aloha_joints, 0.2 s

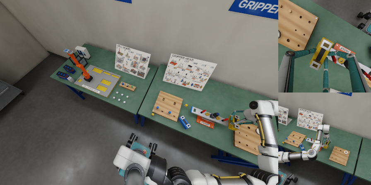R joints 111 69 -98 84 93 -98 -74, 575 -573 151, -1 -3 -100, 3 100 -3, 31, tips 0 -39 199, 12 9 196, -7 10 196. Torso joints 287. Base. Camera 114 14 973, 43 20 -88, 41 -91 -1
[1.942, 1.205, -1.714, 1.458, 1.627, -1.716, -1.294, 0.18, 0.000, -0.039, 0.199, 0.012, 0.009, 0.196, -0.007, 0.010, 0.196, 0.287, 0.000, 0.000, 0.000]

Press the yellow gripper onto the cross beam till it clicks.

[1.937, 1.204, -1.716, 1.465, 1.622, -1.714, -1.280, 0.09, 0.000, -0.002, 0.188, 0.011, -0.013, 0.191, -0.008, -0.016, 0.190, 0.287, 0.000, 0.000, 0.000]
